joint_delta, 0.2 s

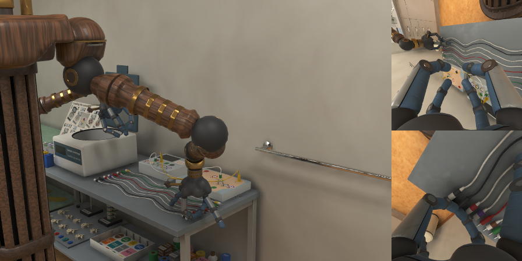R joints 72 72 -124 116 57 -70 58, 486 -337 5, -1 0 -100, 100 -5 -1, 0, tips 0 -8 162, 145 0 158, 0 8 162, -145 0 158. L joints 77 56 -88 126 94 -78 0, 517 150 285, -1 -70 -71, -70 51 -50, 45, tips 0 32 179, 32 0 179, 0 -32 179, -32 0 179. Torso joints 432. Base. Camera -650 -1413 755, 71 66 -24, 68 -73 -1

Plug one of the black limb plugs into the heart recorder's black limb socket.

R500500500500500501500500t500503498i494500505m500496497r507500506 L429492495527445534587500t500500500i500500500m500500500r500500500 B500500500
